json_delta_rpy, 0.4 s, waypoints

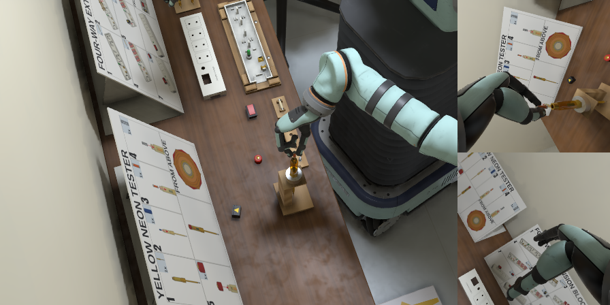R 518 -180 1167, 0 0 -100, 100 0 0, 81, tips 13 -10 103, 18 89 104, 3 90 105. L 525 173 1024, 20 41 -89, -90 44 0, 0, tips 12 -30 104, 14 -47 105, 5 -37 60. Base. Camera 922 689 2380, -19 -39 -90, -82 56 -7

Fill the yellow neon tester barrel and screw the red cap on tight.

{"right": {"position": {"x": 0.0, "y": -0.1, "z": 0.0}}, "left": {"position": {"x": 1.3, "y": -0.5, "z": -7.6}, "rotation": {"roll": -0.1, "pitch": 1.2, "yaw": 0.0}, "thumb": {"thumb_x": -0.2, "thumb_y": -1.6, "thumb_z": -0.8}, "index": {"index_x": -0.2, "index_y": 0.8, "index_z": -0.4}, "middle": {"middle_x": 0.0, "middle_y": 0.1, "middle_z": -0.2}}, "base": {"forward": 0.0, "left": -0.2, "turn_left": 0.0}}
